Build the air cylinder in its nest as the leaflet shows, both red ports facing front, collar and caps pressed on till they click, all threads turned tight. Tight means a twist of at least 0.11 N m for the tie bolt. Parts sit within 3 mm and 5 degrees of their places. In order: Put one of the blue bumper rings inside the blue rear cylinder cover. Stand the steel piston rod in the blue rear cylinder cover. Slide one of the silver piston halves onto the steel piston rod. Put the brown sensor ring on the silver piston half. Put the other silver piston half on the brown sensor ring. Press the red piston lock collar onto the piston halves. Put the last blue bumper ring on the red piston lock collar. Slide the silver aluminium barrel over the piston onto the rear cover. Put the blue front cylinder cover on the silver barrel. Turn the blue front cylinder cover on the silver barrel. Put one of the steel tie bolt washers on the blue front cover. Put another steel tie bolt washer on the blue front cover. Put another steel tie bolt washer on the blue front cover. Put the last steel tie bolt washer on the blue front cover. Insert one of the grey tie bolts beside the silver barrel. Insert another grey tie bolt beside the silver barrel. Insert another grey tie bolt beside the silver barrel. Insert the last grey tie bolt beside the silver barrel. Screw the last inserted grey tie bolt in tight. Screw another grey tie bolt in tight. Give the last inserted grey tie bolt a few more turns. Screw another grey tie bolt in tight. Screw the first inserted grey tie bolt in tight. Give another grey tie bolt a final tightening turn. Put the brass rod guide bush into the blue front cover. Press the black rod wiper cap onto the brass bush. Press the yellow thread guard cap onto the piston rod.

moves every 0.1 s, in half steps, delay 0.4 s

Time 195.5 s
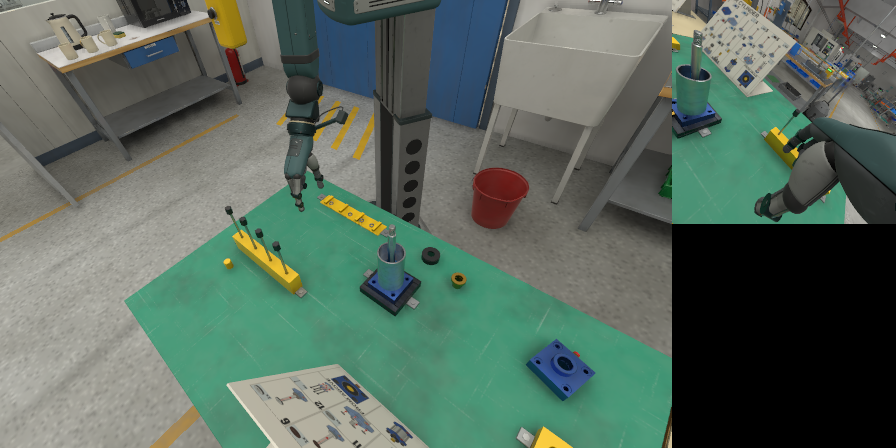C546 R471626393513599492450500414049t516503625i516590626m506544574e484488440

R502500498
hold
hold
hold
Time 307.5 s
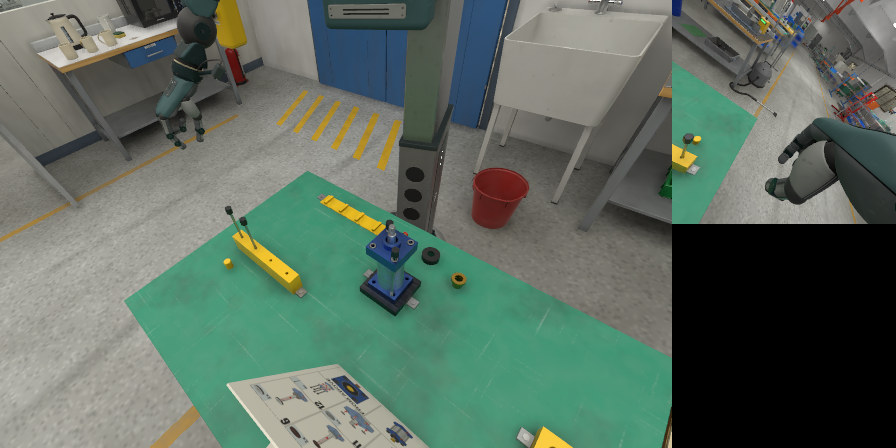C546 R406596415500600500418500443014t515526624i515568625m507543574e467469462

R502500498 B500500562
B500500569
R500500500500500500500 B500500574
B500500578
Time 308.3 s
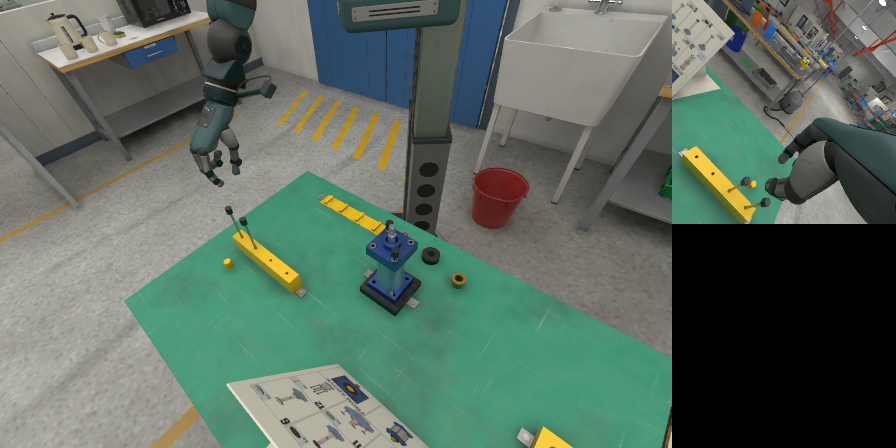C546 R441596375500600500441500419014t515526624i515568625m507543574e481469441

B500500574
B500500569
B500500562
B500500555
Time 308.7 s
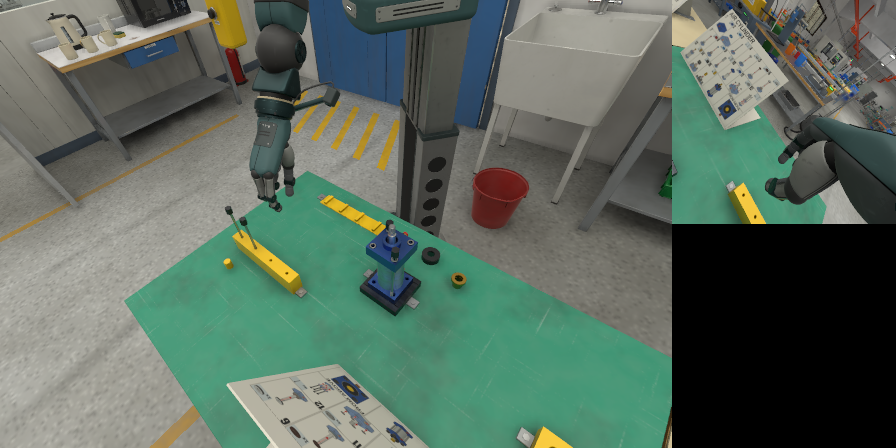C546 R473596355500600500462500407014t515526624i515568625m507543574e496469429

B500500546
R498500500 B500500537
B500500527
R498500502 B500500516
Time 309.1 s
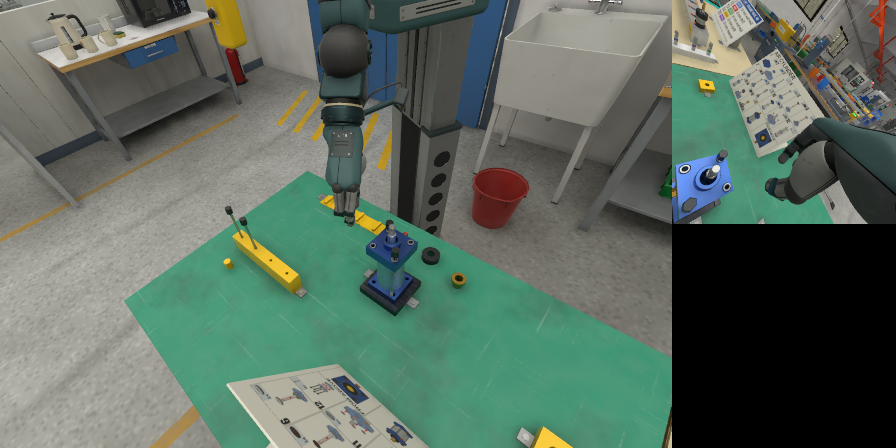C546 R503596344500600500481500402014t515526624i515568625m507543574e512469421

R498500502 B500500506
hold
hold
hold
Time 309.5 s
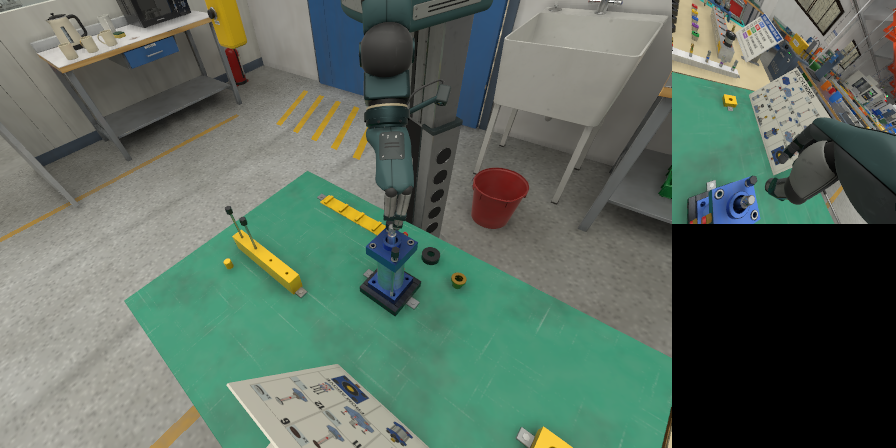C546 R518596341500600500491500400014t515526624i515568625m507543574e521469418

R476504512500504500500
R450510523500510500500
R426516531500516500500
R410520539500518500500
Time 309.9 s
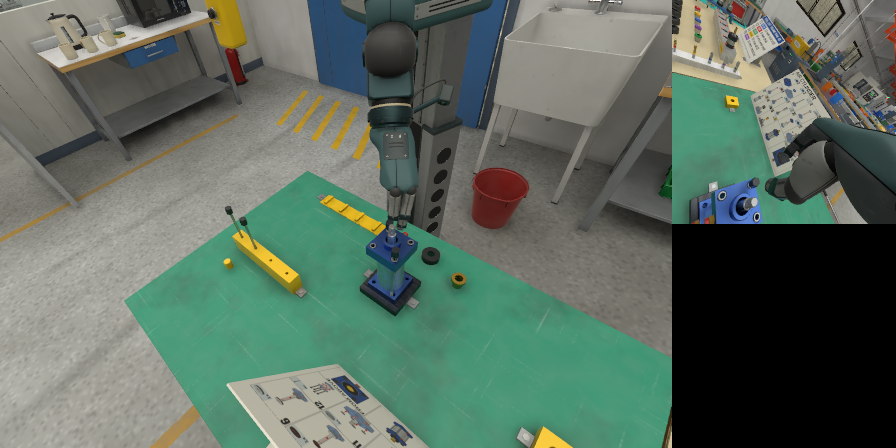C546 R519596341500600500492500400014t515526624i515568625m507543574e521469418

R404520541500520500500
R402520543500520500500
R402520543500520500500
R402520543500520500500
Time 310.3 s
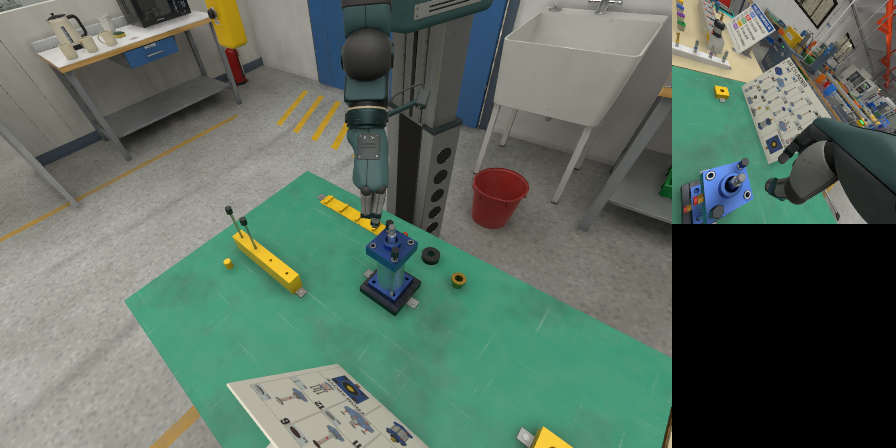C546 R507598346500600500483500401014t515526624i515568625m507543574e517469418

R402520543500520500500
R400520543500522500500
R399520545500522500500
R399520545500520502500
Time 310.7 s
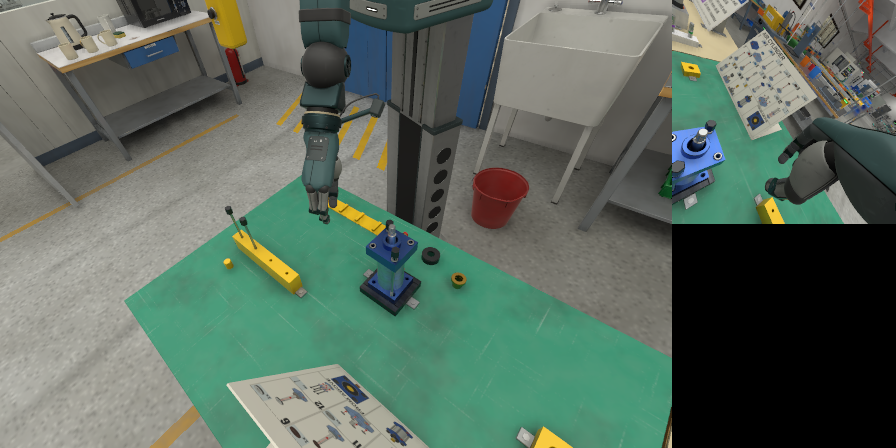C546 R487603354500600500468500405014t515526624i515568625m507543574e506471420

R400520543500520502500
R399520545500520500500
R401520545500520500500
R410518541500518500500
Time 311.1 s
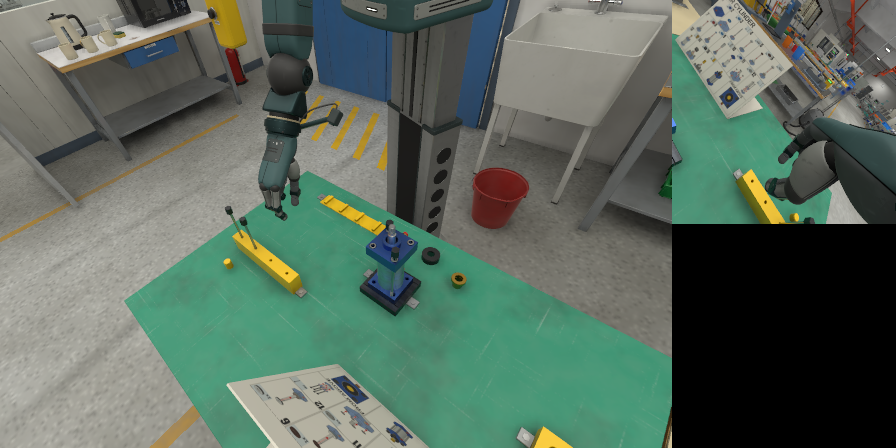C546 R468607362501600500455500411014t515526624i515568625m507543574e494474423

R428514533500514500500
R448510523500510502500
R472506514
hold
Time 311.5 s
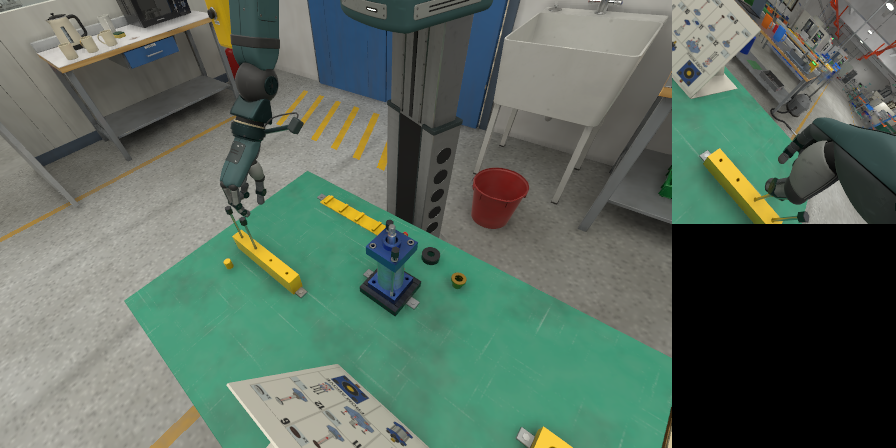C546 R448611370500600500442500418014t515526624i515568625m507543574e483479427

hold
hold
hold
hold
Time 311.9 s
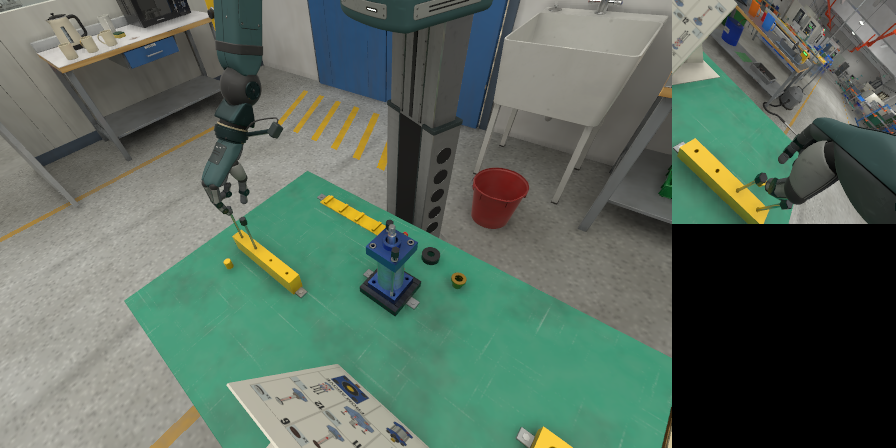C546 R436614375500600500436500423014t515526624i515568625m507543574e477482429

hold
R500514500
R500532498
R500542498
R500540498
R500532500
R502524502
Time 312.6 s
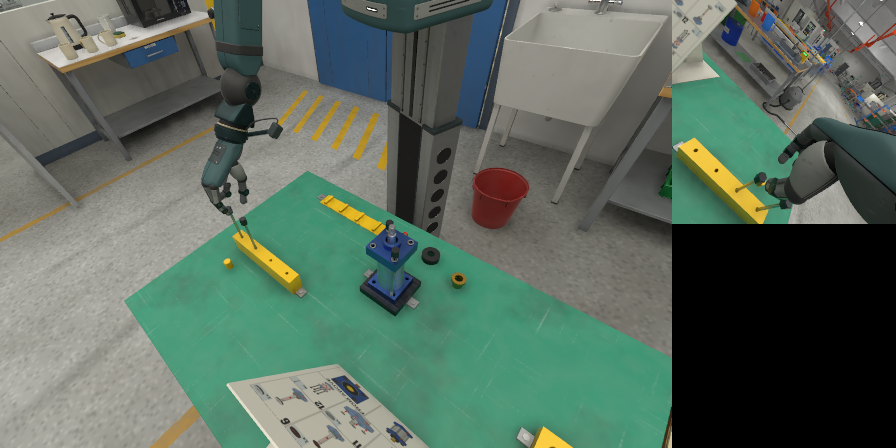C546 R436614375500600500436500423014t515526624i515568625m507543574e476483429

R500512500
hold
R500500500
hold
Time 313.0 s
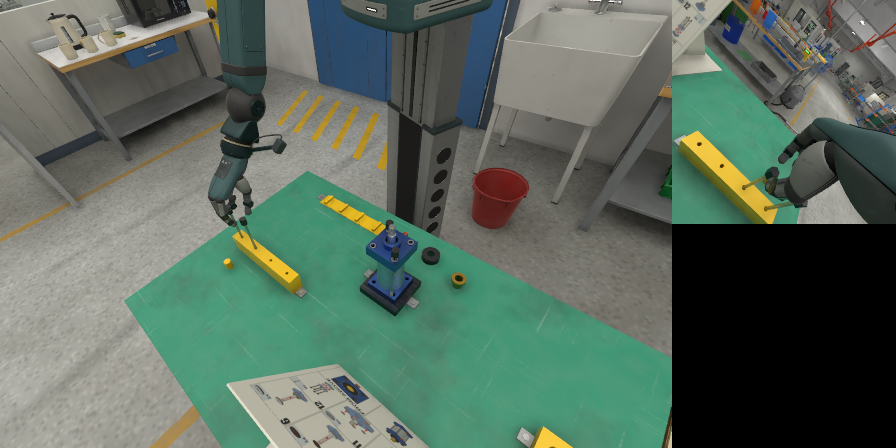C546 R436623375500600500436500423014t515526624i515568625m507543574e475490427

Rt500505500i500495500
hold
Rt500505500i500495500
Rt500505500i500495500
Rt500504500i500495500
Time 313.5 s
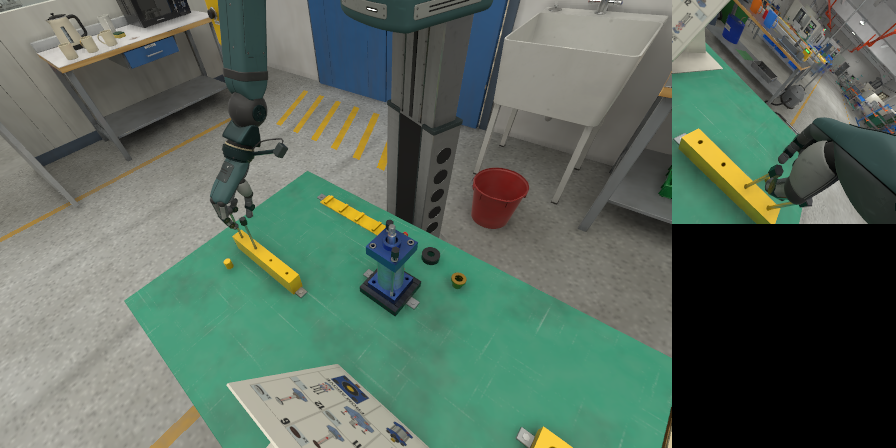C546 R436625375500600500436500423014t515526624i515568625m507543574e475492427

Rt500505500i501495500
Rt500502499i500497499
Rt500506498i501494498m500500498
Rt501508497i501492497m500500497
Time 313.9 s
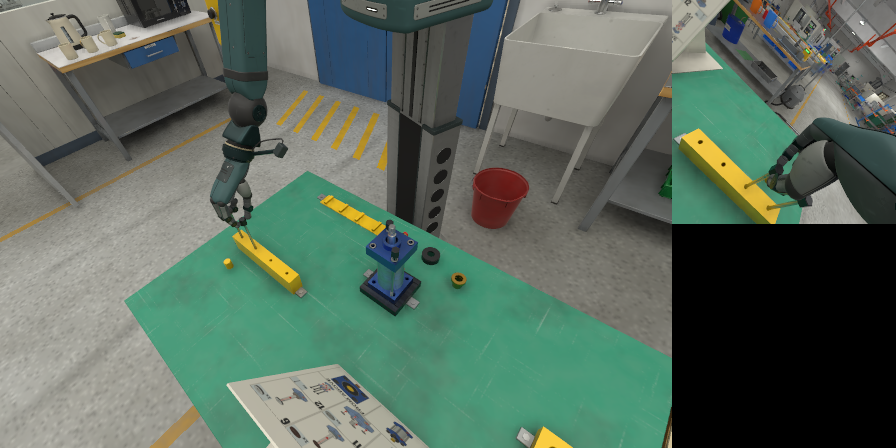C546 R436625375500600500436500423005t515532625i515562626m507543574e475492427

Rt500509497i501492497
Rm500500497
Ri501492498m500500497
Rt501508498m500500497
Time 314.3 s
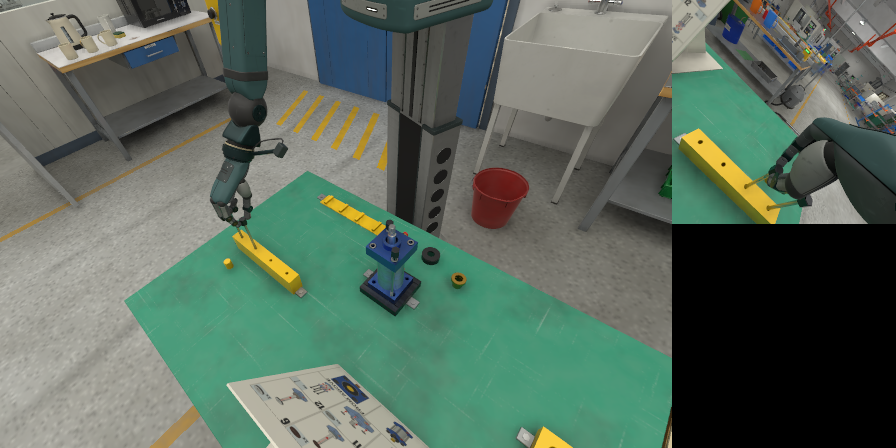C546 R436625375500600500436500423004t515533625i516560626m507543573e475491427

hold
R500492500m500500497
R500482500
R500468500
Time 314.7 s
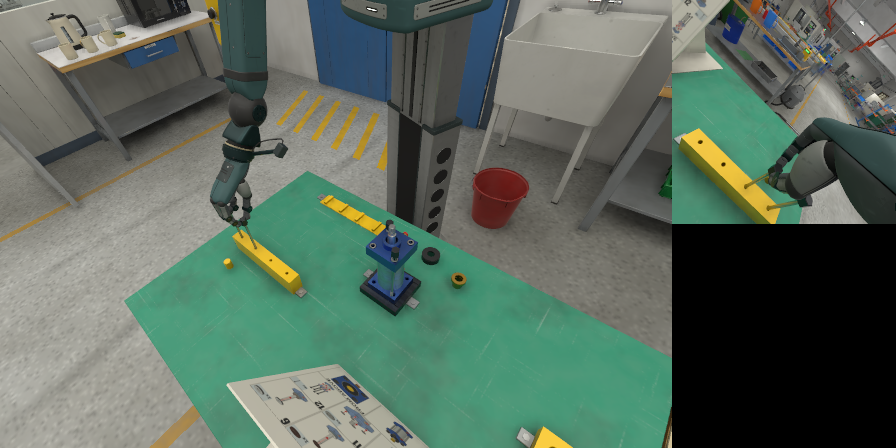C546 R436625375500600500436500423002t515534624i516560625m507544569e475492427

R500456502m500500497
R500444500
R504436500
R516426496500498498500m500501499
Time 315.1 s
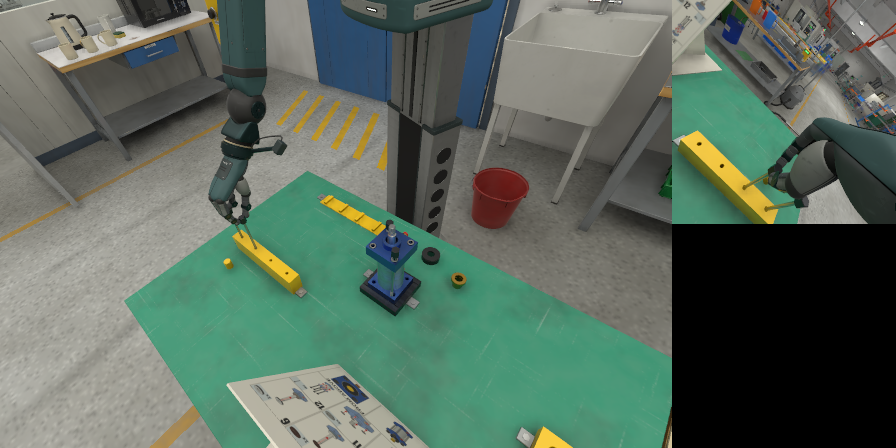C546 R436622375500600500436500423002t516534624i516559625m507544566e475490427

R534420488500494498500
R558426481500488500500
R580436475500484500500
R590444473500482500500
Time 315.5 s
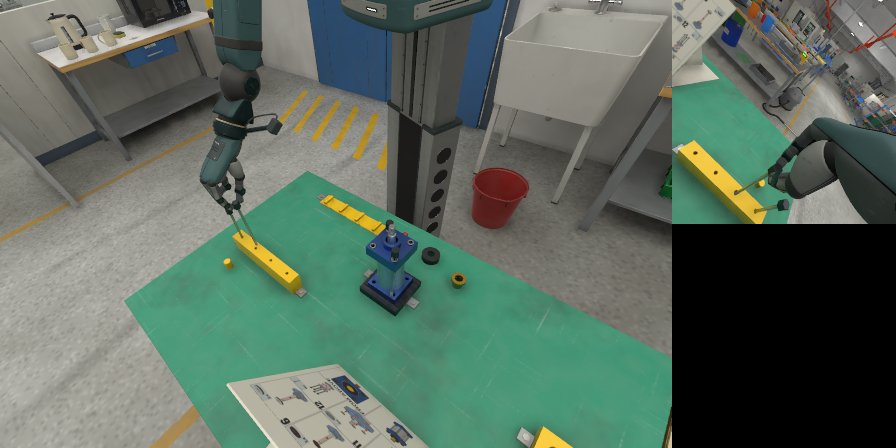C546 R436612375500600500436500423002t516534624i516559625m507544564e477480430

R594448471500482498500
R596452469502480498500
R598456467502480498500
R600460467500480500500
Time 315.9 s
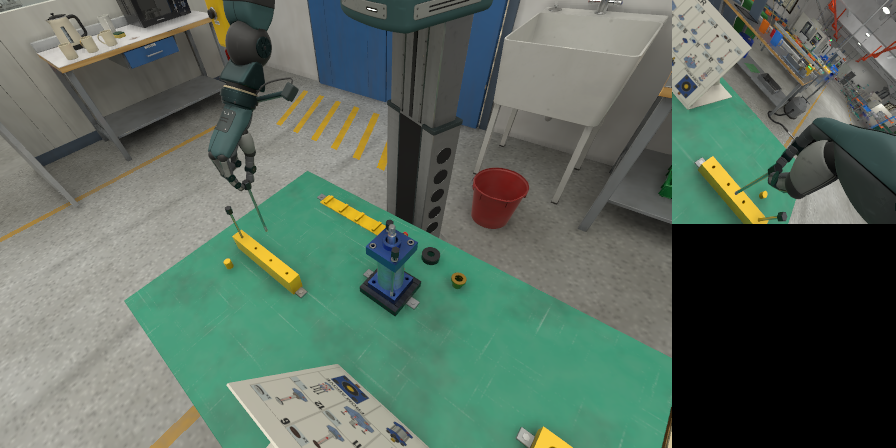C546 R450594371500600499444499417003t516535624i516560626m507545563e486466432

R602462467500478500500
R604464467500478500500
R604464467500478498500
R604462467500478498500
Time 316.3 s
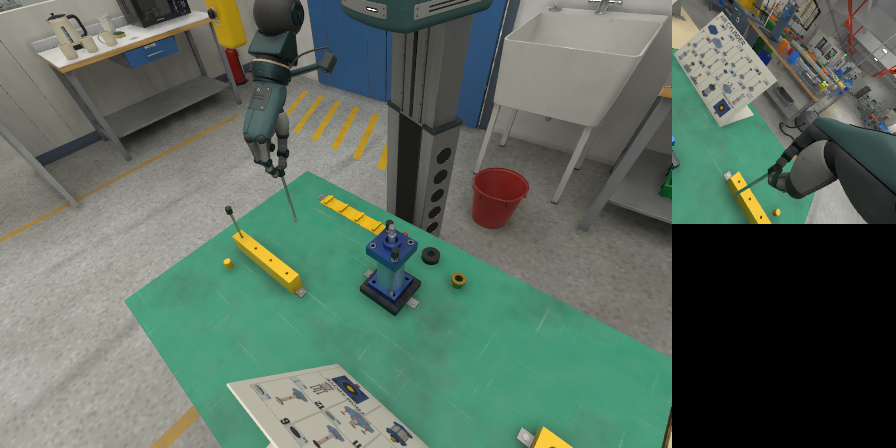C546 R468585366500600500454500411003t516535624i516560626m507545563e498457434

R604462467500478498500
R604462467500478498500
R604466469500478498500
R606474467500478500500
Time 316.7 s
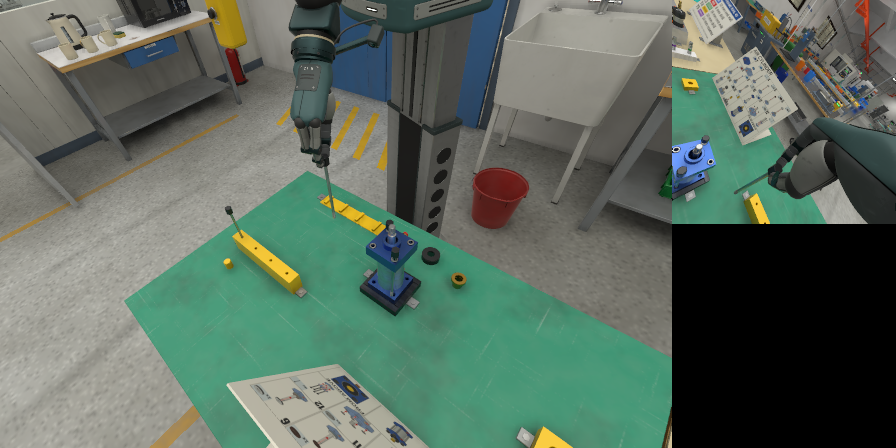C546 R492576359500600500472500404003t516535624i516560626m507545563e510452435

R600490469500480500500
R570534479500486498500
R536574490
R514576496
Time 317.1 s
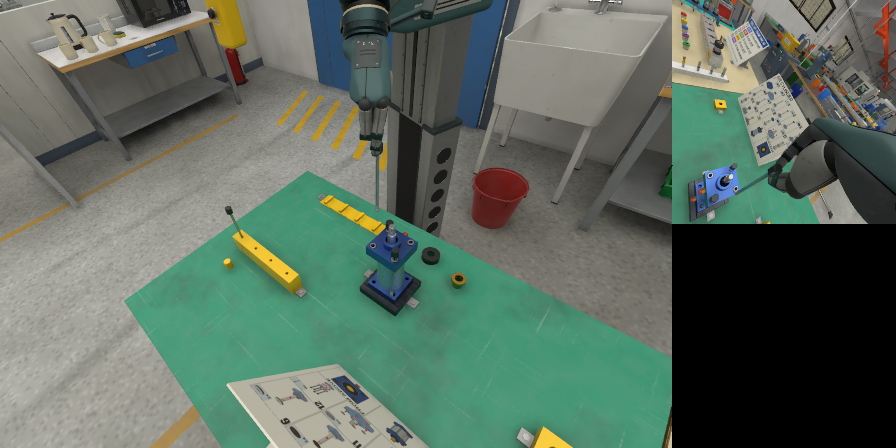C546 R511569353500600500486500401003t516535624i516560626m507545563e519448437

R506556498
R502528502
hold
R500500502
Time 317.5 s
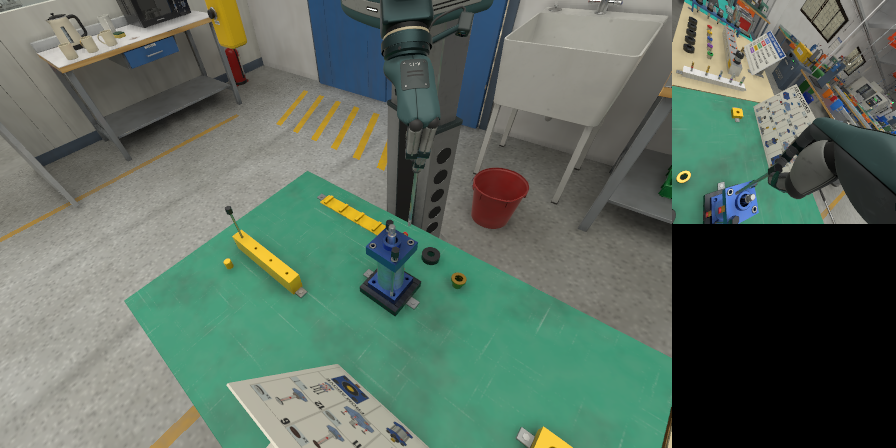C546 R525576349500600501496501400003t516535624i516560626m507545563e525453431

hold
hold
R498504496
R498508492
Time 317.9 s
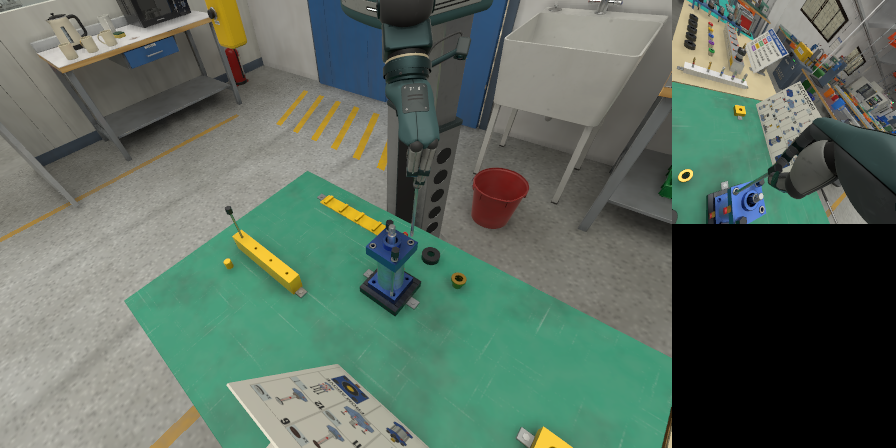C546 R526583349500600500496500400003t516535624i516560626m507545563e525457426

R498510492
R498510494
R498508498
R500508502
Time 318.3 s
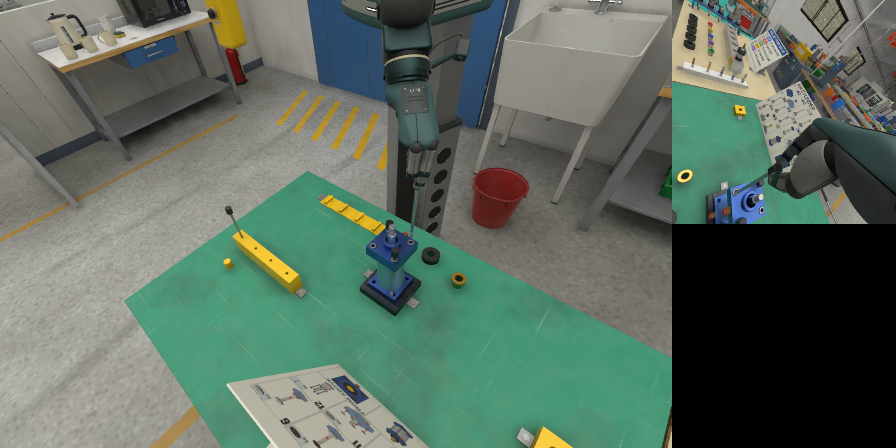C546 R526584348500600500496500400003t516535624i516560626m507545563e525458426

R500506502t499507498i501492497
hold
hold
hold
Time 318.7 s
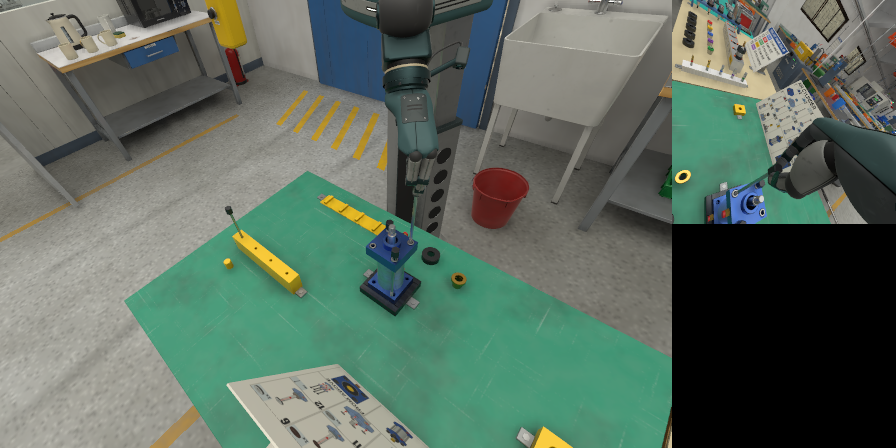C546 R526586347500600500496500400003t516535624i516560626m507545563e525460424

hold
hold
hold
R500510504
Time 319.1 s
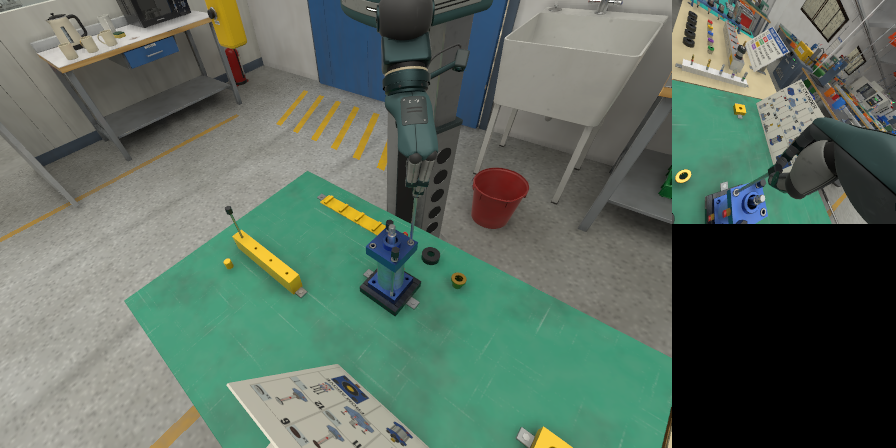C546 R526587347500600500496500400003t515534624i516559625m507545563e525460424

R500524506498498500500
R502536508
R502544506500500500500
R500552504
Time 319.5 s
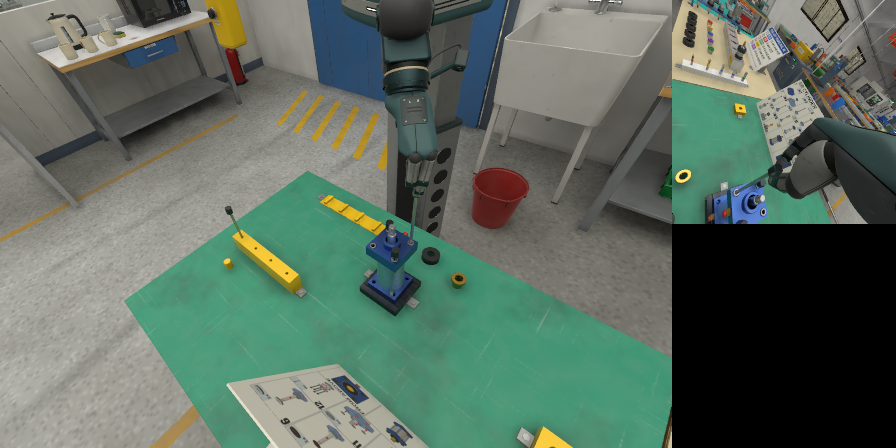C546 R526587347500600500496500400003t515535624i516559625m507545563e525460424

R498558502
R498560502
R500560500
R500558500t501507498
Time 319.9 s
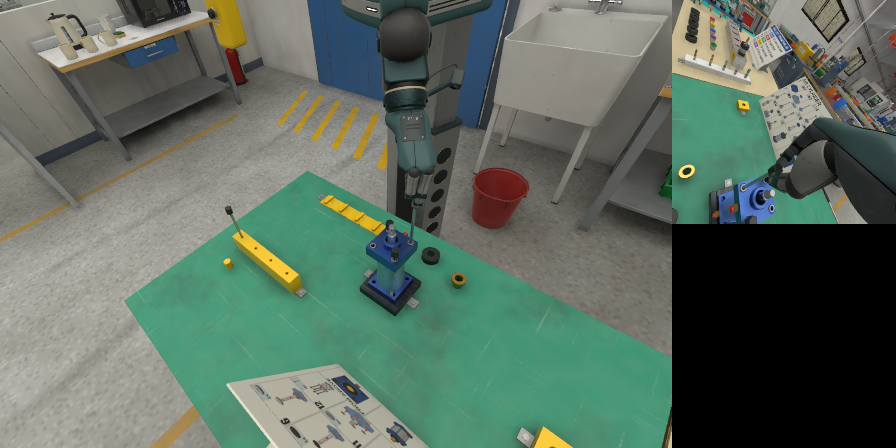C546 R526595348500600500496500400003t515534624i516559625m507545563e525465421

R500554500
R500540502
R500526502
R500516502
